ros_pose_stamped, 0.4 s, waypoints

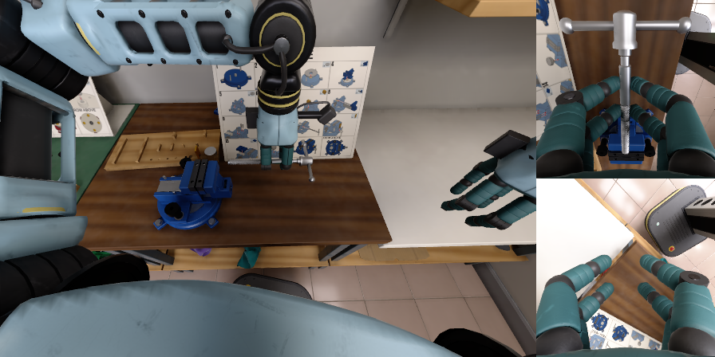R 318 -294 180, 0 0 -100, -81 58 0, 29, tips 19 -23 131, 19 23 131, -19 22 131, -19 -22 131. L 361 45 165, 0 1 -100, -98 -22 -1, 6, tips 19 10 131, 19 -12 131, -19 -11 131, -19 11 130. Base. Camera 123 11 456, 55 11 -83, 19 -98 0
right_pose: {position: {x: 0.3183, y: -0.2941, z: 0.1798}, orientation: {x: 0.456, y: -0.890, z: -0.001, w: 0.001}}
right_gripper: {position: 0.0294}
right_thumb: {thumb_x: 0.0187, thumb_y: -0.0225, thumb_z: 0.1309}
right_index: {index_x: 0.0186, index_y: 0.0231, index_z: 0.1310}
right_middle: {middle_x: -0.0186, middle_y: 0.0224, middle_z: 0.1312}
right_ring: {ring_x: -0.0186, ring_y: -0.0224, ring_z: 0.1311}
left_pose: {position: {x: 0.3614, y: 0.0445, z: 0.1651}, orientation: {x: -0.780, y: 0.625, z: 0.003, w: 0.006}}
left_gripper: {position: 0.0058}
left_thumb: {thumb_x: 0.0186, thumb_y: 0.0104, thumb_z: 0.1306}
left_index: {index_x: 0.0186, index_y: -0.0116, index_z: 0.1310}
left_middle: {middle_x: -0.0186, middle_y: -0.0110, middle_z: 0.1306}
left_ring: {ring_x: -0.0186, ring_y: 0.0106, ring_z: 0.1304}
base: {forward: 0.0000, left: 0.0000, turn_left: 0.000}

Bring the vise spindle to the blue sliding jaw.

right_pose: {position: {x: 0.3184, y: -0.2934, z: 0.1800}, orientation: {x: 0.456, y: -0.890, z: -0.001, w: 0.001}}
right_gripper: {position: 0.0297}
right_thumb: {thumb_x: 0.0187, thumb_y: -0.0232, thumb_z: 0.1309}
right_index: {index_x: 0.0186, index_y: 0.0228, index_z: 0.1309}
right_middle: {middle_x: -0.0186, middle_y: 0.0218, middle_z: 0.1310}
right_ring: {ring_x: -0.0186, ring_y: -0.0227, ring_z: 0.1311}
left_pose: {position: {x: 0.3579, y: 0.0392, z: 0.0686}, orientation: {x: -0.780, y: 0.626, z: 0.001, w: 0.001}}
left_gripper: {position: 0.0000}
left_thumb: {thumb_x: 0.0185, thumb_y: -0.0020, thumb_z: 0.1252}
left_index: {index_x: 0.0186, index_y: 0.0079, index_z: 0.1215}
left_middle: {middle_x: -0.0186, middle_y: 0.0076, middle_z: 0.1213}
left_ring: {ring_x: -0.0186, ring_y: -0.0055, ring_z: 0.1223}
base: {forward: 0.0000, left: -0.0001, turn_left: 0.000}
